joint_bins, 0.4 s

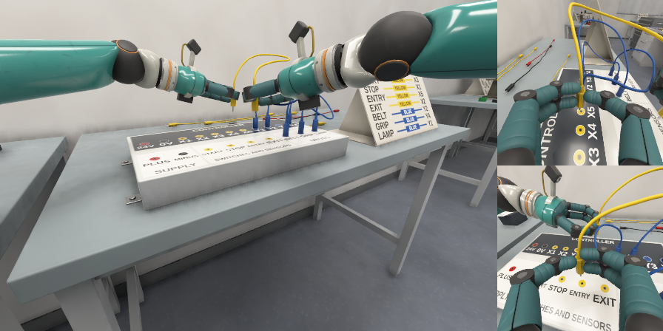R joints 79 57 -61 106 25 -24 143, 632 -10 943, 67 68 -30, 72 -70 -1, 5, tips 0 -13 130, 12 7 130, -12 11 131. L joints 77 40 -38 64 108 -35 38, 740 37 937, 52 -81 -29, -84 -54 -1, 5, tips 0 13 130, 12 -7 131, -12 -11 132. Torso joints 416. Base. Head 0 23. Camera 193 0 982, 92 0 -39, 0 -100 0

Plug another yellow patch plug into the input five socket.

110 108 137 109 107 138 124 0 128 128 128 128 128 128 128 128 128 123 104 143 100 139 126 88 0 128 128 128 128 128 128 128 128 128 128 128 128 128 128 128
